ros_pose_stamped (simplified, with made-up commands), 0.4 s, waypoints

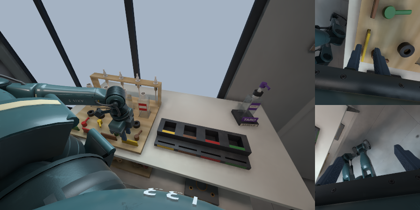R 339 -351 1151, 0 0 -100, -34 -94 0, 110. L 259 369 880, 0 0 -100, 91 41 0, 26. Base. Head 39 40. Camera 95 54 1333, 59 48 -65, 64 -77 0
right_pose: {position: {x: 0.3386, y: -0.3513, z: 1.1510}, orientation: {x: 0.985, y: -0.172, z: 0.000, w: 0.000}}
right_gripper: {position: 0.1100}
left_pose: {position: {x: 0.2587, y: 0.3692, z: 0.8797}, orientation: {x: -0.545, y: -0.838, z: -0.001, w: 0.000}}
left_gripper: {position: 0.0264}
base: {forward: 0.0000, left: 0.0000, turn_left: 0.000}
head: {pan: 0.688, tilt: 0.706}

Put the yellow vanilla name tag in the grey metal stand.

right_pose: {position: {x: 0.3387, y: -0.3513, z: 1.1509}, orientation: {x: 0.985, y: -0.172, z: 0.000, w: 0.001}}
left_pose: {position: {x: 0.2562, y: 0.3675, z: 0.8434}, orientation: {x: -0.550, y: -0.835, z: 0.005, w: 0.003}}
